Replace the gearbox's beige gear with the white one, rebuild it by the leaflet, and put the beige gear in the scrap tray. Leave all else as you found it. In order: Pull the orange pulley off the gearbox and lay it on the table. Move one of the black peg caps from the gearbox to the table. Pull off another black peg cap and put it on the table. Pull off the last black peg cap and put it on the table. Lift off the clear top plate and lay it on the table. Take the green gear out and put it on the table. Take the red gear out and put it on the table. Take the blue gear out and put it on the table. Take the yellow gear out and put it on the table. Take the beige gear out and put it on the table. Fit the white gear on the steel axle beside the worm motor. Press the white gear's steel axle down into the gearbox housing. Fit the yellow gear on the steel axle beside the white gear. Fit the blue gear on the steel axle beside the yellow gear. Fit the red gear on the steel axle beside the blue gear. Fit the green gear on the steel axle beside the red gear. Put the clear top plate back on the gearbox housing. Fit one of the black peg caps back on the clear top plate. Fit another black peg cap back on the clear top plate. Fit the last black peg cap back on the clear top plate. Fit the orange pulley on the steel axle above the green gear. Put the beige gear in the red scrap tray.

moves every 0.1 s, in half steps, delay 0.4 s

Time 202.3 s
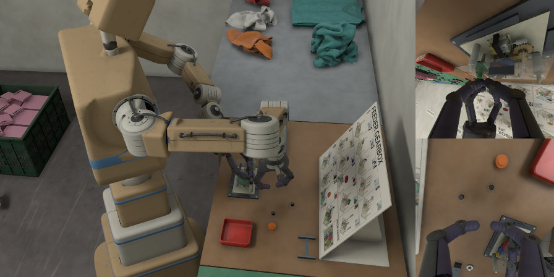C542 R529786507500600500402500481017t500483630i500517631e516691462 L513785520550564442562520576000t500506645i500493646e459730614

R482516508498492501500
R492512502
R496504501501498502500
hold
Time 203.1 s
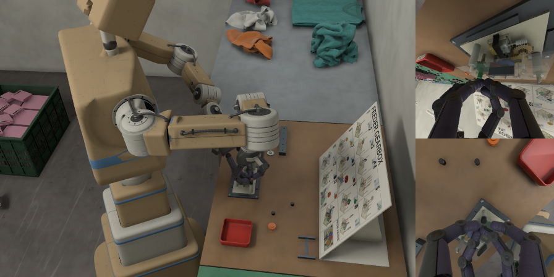C542 R514785514499600500410499457017t500483630i500517631e516690467 L513785520550564442562520576000t500506645i500493646e459730614

hold
L498500501
L498506501
L496512501t500496498i500506497
L496518501t500492496i500513493
L496520501t500490495i500517491
hold
Lt500493496i500516492
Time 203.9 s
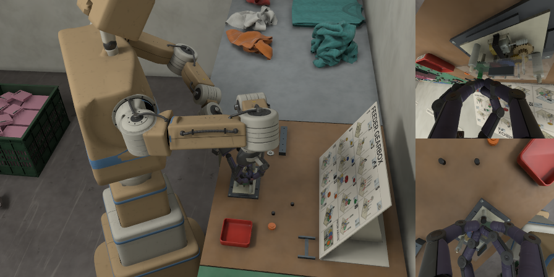C542 R514785514499600500410499457017t500483630i500517631e516690467 L513785520550564442562520576000t500506645i500493646e459731614

L492516501
Lt500494496i500515492
hold
L492518501t500494496i500514492
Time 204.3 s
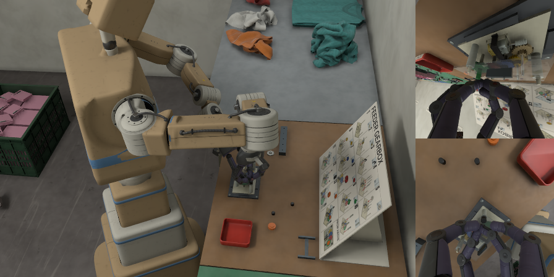C542 R514785514499600500410499457017t500483630i500517631e516690467 L514786520551563442562520576000t500503642i500493645e459731614

R498502501 L492522502t500495497i500513493
R501510502499500498500 L492524502
R500516500e501508508 L492528502t500496498i500512494
R498514501e501504508 L490530503t500495498i500514493
R498506501 L490532503t500494499i500516494
Lt500493499
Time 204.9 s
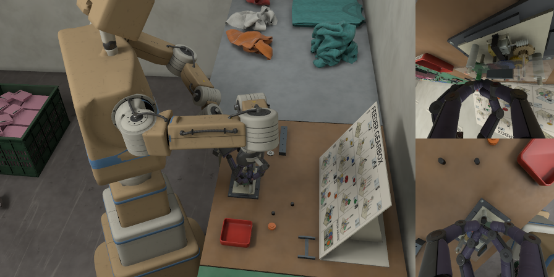C542 R514786514499600500410499457017t500483630i500517631e516691467 L514786519551563441562520576000t500503641i500493644e459731613

Rt500501500i500498499 Lt500493499i500518493
Rt500505500i500495499 Lt500493499
Ri500495500 Lt500492499
Rt500504500i500495500 Li500520492
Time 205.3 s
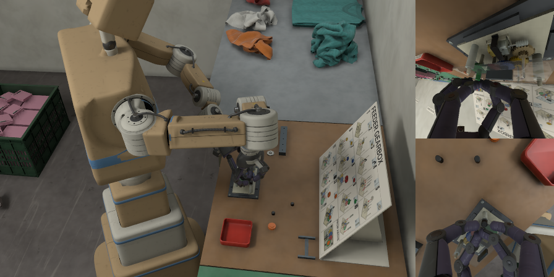C542 R514788514500600499410500457017t500483630i500517631e517692469 L514786520552562441562520576000t500502640i500492644e458732613

Rt500498500i500495500
Rt500499500i500499500 Lt500493498i500522491
Rt500505496i500491494
R499500498t500511493i500483488 Lt500492498
